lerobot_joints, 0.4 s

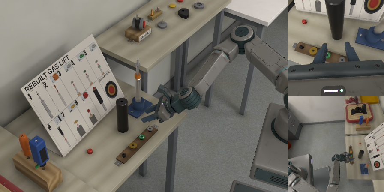R joints 49 86 72 123 28 -63 89, 633 70 117, 78 9 -63, 13 -99 2, 44. Torso joints 520. Camera 167 1239 1355, 28 -69 -67, -93 -38 0
{"j1.pos": 48.8, "j2.pos": 86.5, "j3.pos": 72.3, "j4.pos": 123.4, "j5.pos": 28.5, "j6.pos": -63.2, "j7.pos": 88.9, "grip.pos": 40, "t1.pos": 519.7}

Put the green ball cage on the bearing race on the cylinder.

{"j1.pos": 45.8, "j2.pos": 91.7, "j3.pos": 68.9, "j4.pos": 123.3, "j5.pos": 22.1, "j6.pos": -64.1, "j7.pos": 89.8, "grip.pos": 40, "t1.pos": 519.6}
